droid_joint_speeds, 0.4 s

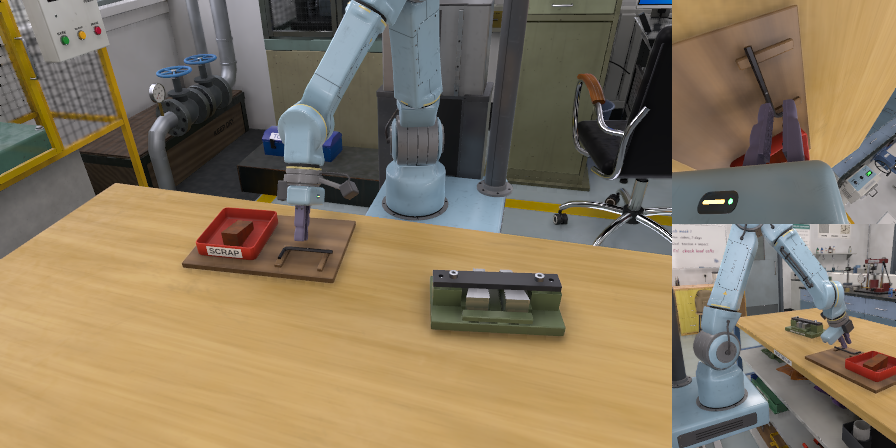R joints -16 17 -44 131 63 32 -11, 479 -120 58, 49 5 -87, 86 10 49, 12. Torso joints 364. Camera 1150 225 549, -78 -32 -53, -34 94 -7

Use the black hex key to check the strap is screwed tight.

[0.13, 0.12, 0.12, 0.05, 0.37, -0.01, -0.37, 0.83, 0.000]
